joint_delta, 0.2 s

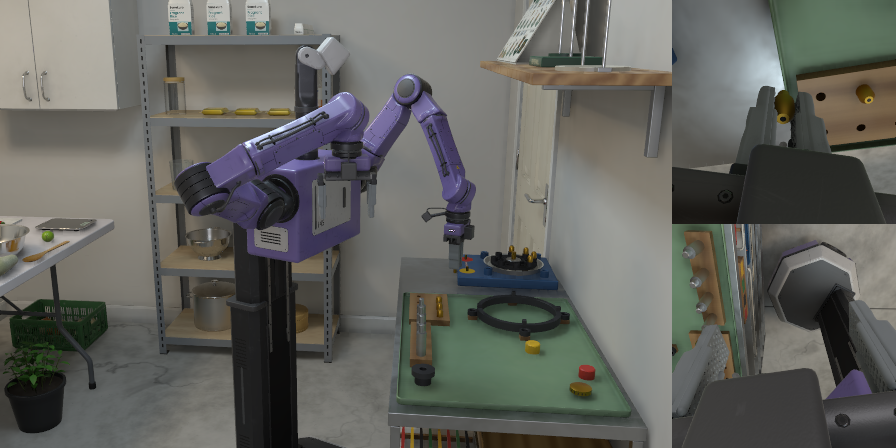R joints 152 73 67 120 65 146 -135, 345 -296 359, 0 0 -100, -81 -59 0, 94. L joints 155 15 11 126 -21 -41 45, 407 214 109, 0 -1 -100, 7 -100 1, 15. Torso joints 758. Base. Camera 1061 -1536 705, -50 83 -25, 86 51 0

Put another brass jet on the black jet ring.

R500501499501499500499500 L532555404488489475487485 B500500500
